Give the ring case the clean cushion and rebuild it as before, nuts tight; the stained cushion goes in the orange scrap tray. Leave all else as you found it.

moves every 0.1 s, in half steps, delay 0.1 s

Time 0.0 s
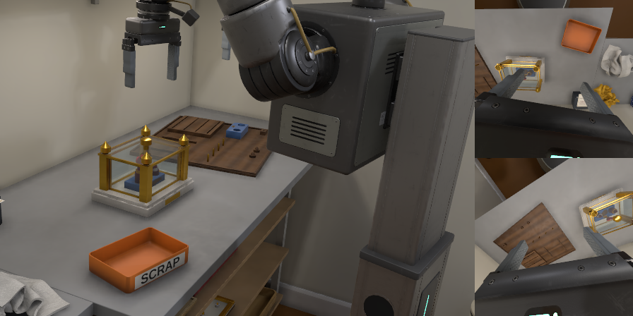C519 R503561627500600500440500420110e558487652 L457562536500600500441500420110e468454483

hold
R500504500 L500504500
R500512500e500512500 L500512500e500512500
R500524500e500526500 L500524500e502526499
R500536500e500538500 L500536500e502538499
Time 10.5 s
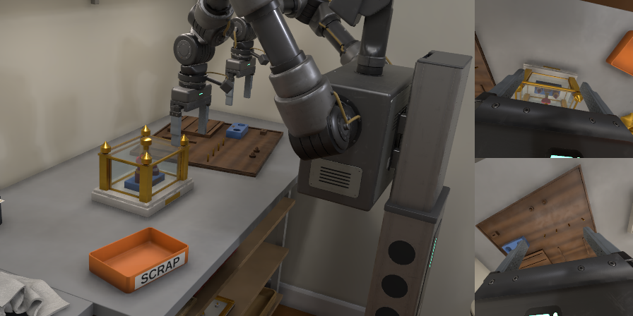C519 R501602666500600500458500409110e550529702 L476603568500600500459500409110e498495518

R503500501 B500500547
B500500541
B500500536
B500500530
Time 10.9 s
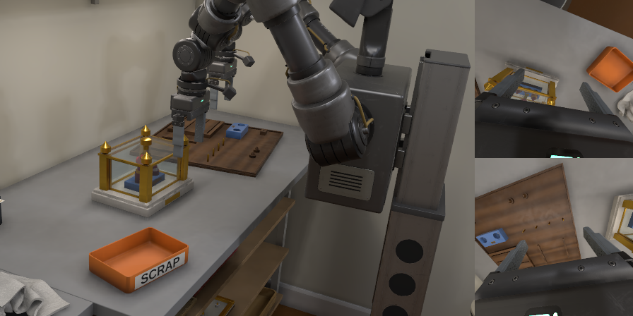C519 R490602654500600500470500405110e534529696 L478603553500600500471500404110e505495507

L500500502 B500500524
R500500502 B500500517
B500500511
L500498502
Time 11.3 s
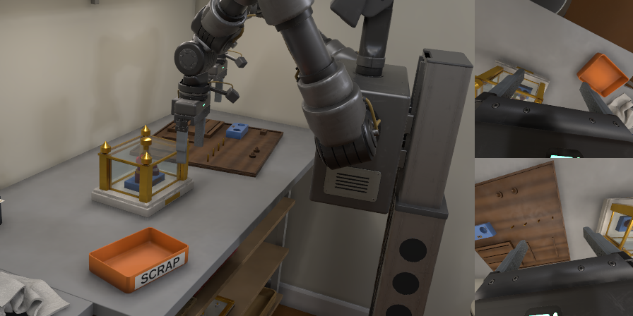C519 R486602648500600500475500403110e528529693 L479603547500600500476500403110e509495503

R502500502
hold
hold
hold
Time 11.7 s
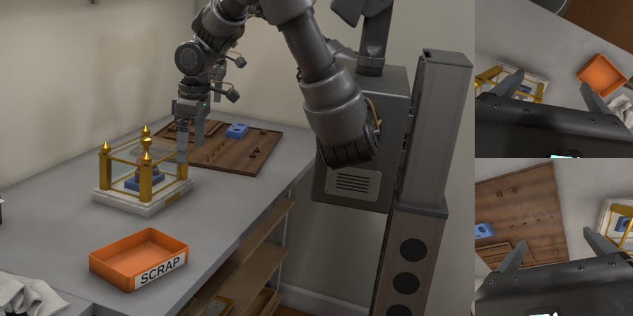C519 R486602648500600500476500403110e527529693 L479603547500600500477500403110e509495502

R517488508500494500500e519484508 L497500527500498500460e481512508
R536476518500486500500e542464515 L493500555500496500460e458524519
R552466528500478500500e567446518 L490500582500494500460e444534535
R563458532500472500500e585434516 L486500598500492500460e438540552
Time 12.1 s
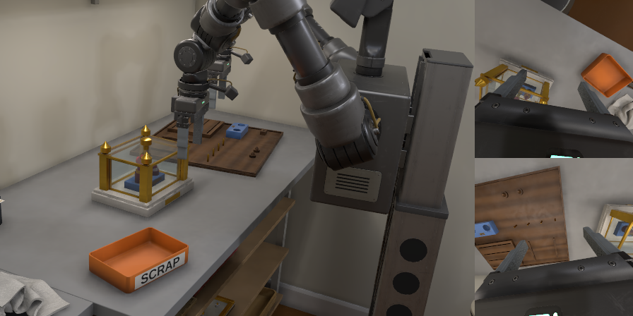C519 R491599651500600500483500402110e531525695 L478603555500600500478500402094e505498504

R569454532500472500500e596434512 L485500605500490500460e448538569
R569454532500472500500e600440510 L487500606500490500473
R569456532500472498500e591460515 L489500604500492502500
R565456532500472498500e577478520 L488500600502492502500
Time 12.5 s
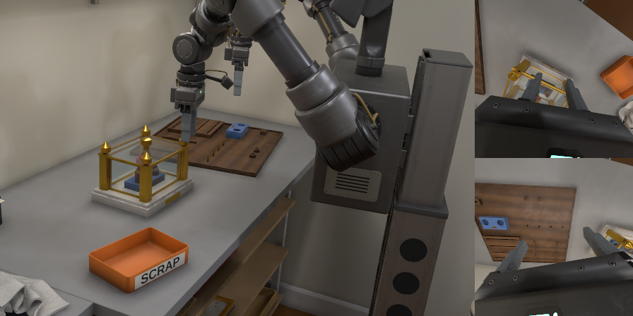C519 R505589657499600500504500400110e551512698 L475603578500600499485499401046e495505519

R554464527500478498500e563490520 L487500586502494500500
R545470521500482498500 L487502572502494500500
R532478514500486498500 L490502552
R521484509500490500500 L496500533500498500500
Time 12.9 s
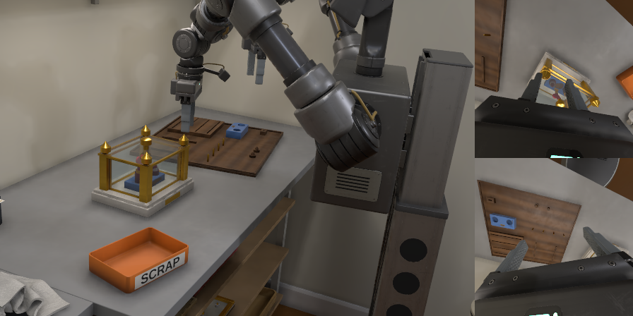C519 R517582663500600499521499402110e568509702 L473603596500600500490500400046e495510538

R513492504 L498498516
hold
hold
hold
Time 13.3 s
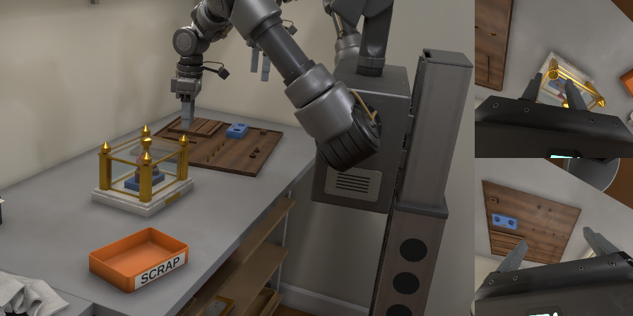C519 R519581664500600499523500403110e570509703 L472603599500600500491500400046e495510541

hold
hold
hold
L496502501500480502500
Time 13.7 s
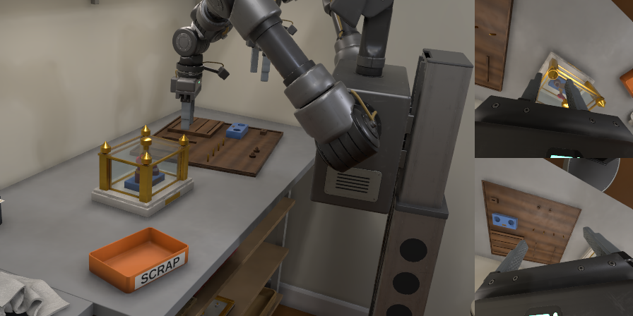C519 R519581664500600500523500403110e570509703 L472603599500600500491500400046e495510541

L494502499500458502500
L492502499500450500500
L492504501502452500500
L496514501500464500500
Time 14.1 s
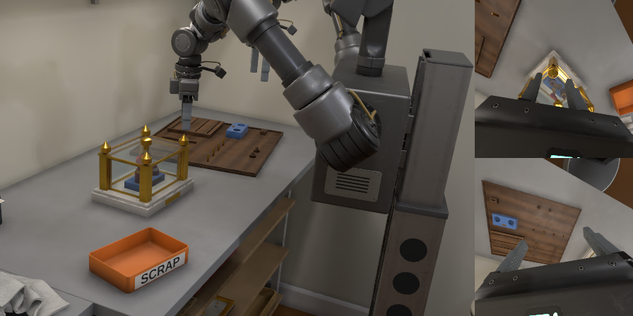C519 R519581664500600500523500403110e570509703 L471604599500600500524500403046e493512540

L498526498500480500500
L500540500500492500500
L500548500
L500544500
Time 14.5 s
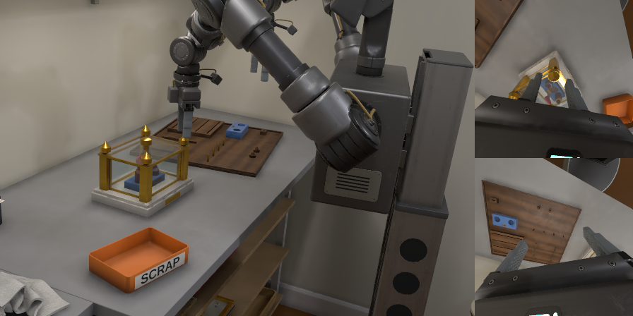C519 R519581664500600500523500403110e570509703 L471610599500600500533500406046e490515541

L500532500500500500500
L500518500
hold
hold
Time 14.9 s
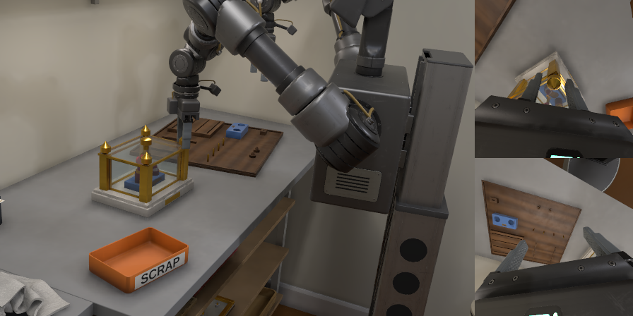C519 R519581664500600500523500403110e570509703 L470616599500600500533500406046e487520542

hold
L500500500500500500470
hold
hold
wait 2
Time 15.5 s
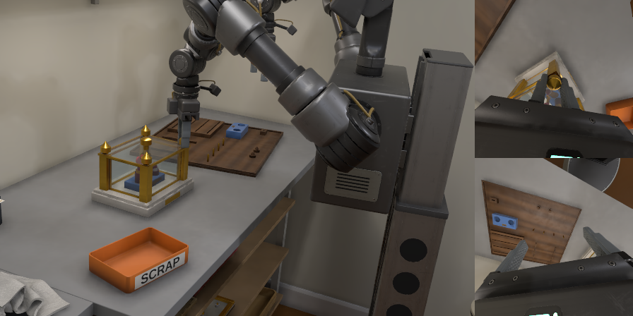C519 R519581664500600500523500403110e570509703 L470616599500600500533500406025e487520542

hold
L500500500500494500500
L500500500500484500500
L500500500500480500500
hold
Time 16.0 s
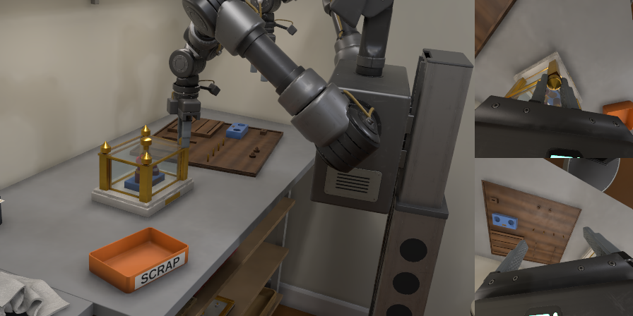C519 R519581664500600500523500403110e570509703 L470616599500600500540500408025e487520542

hold
L500498500500476500500
L500498500500452500500
L500498500502444500500
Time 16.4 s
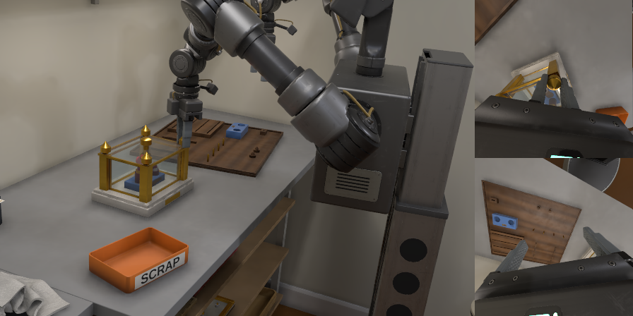C519 R519581664500600500523500403110e570509703 L471616599500600500552500415025e486520542

L500498500502448500500
L500500500500466500500
hold
hold
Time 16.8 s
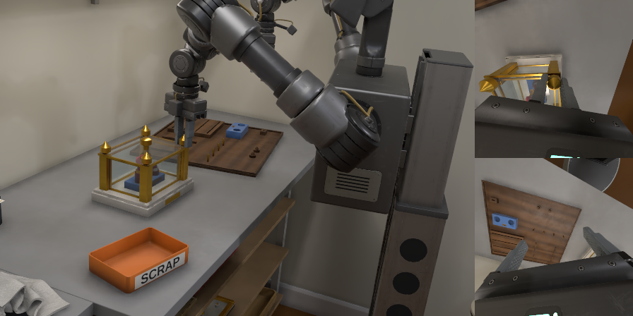C519 R519581664500600500523500403110e570509703 L471616599500600500576500435025e484523541

hold
L500498500500454500500
L500498500500408500500
L500498500502392500500
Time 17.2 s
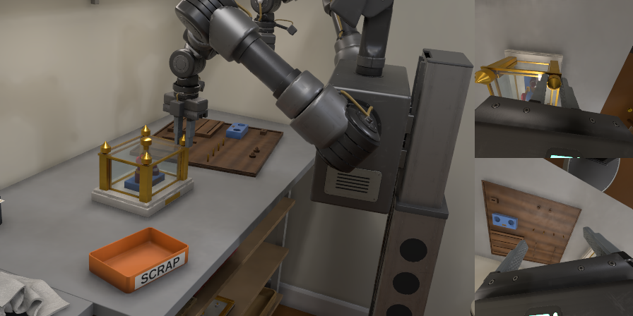C519 R519581664500600500523500403110e570509703 L471616599500600500589500454025e484523540

L498498500502388500500e487516496
L498498500500386500500
L498498500500388500500
L498498500500388500500
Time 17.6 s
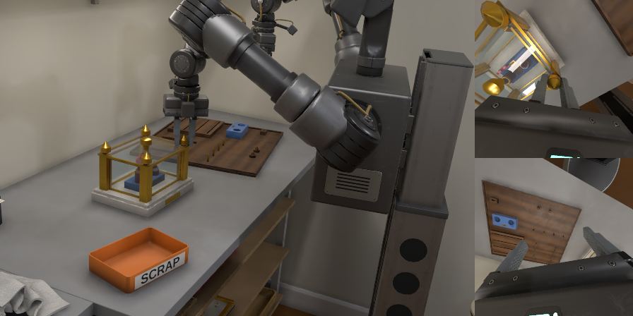C519 R519581664500600500523500403110e570509703 L471616599500600500594500534025e480527539

L498498500500388500500e494508499
L498498500500388500500e500500500
L498498500500390500500e498502498
L496498499500388500500e500498498
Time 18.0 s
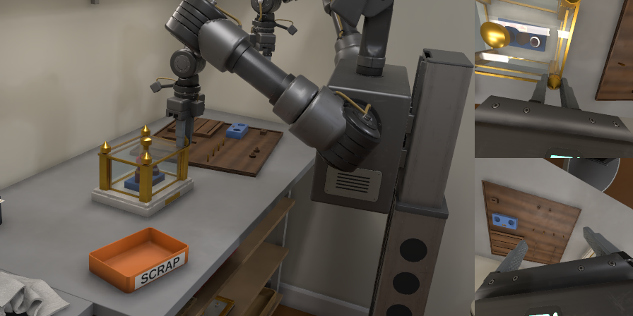C519 R519581664500600500523500403110e570509703 L471616599500600500538500593025e479530539

L496498499500388500500e502498498
L496498499500388500500e504496499
L496498499500388500500
L496498499500388502500e500498498
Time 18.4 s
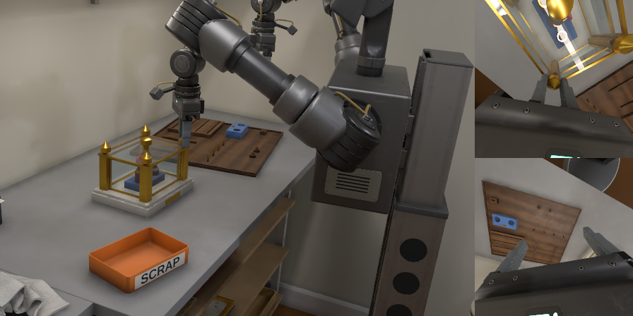C519 R519581664500600500523500403110e570509703 L471616599500600500448500585025e478531539

L498498496500388502500e502496498
L498498496500388500500e502496498
L498498496500388500500e500498498
R500498498 L498498496500388500500e502494500
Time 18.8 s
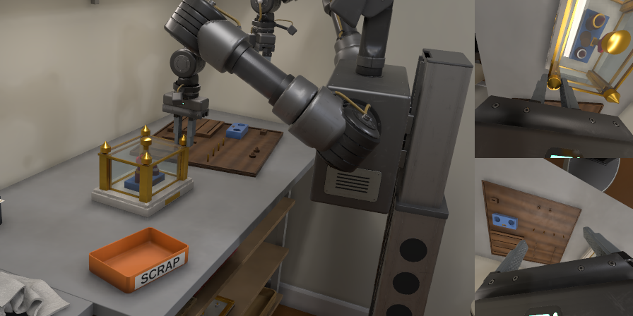C519 R519581664500600500523500403110e570509703 L471616599500600500402500519025e478530539

L498498496500388500500e502496500
L498498496500388500500
L499498496500396500500e500500498
L499498496500436500500
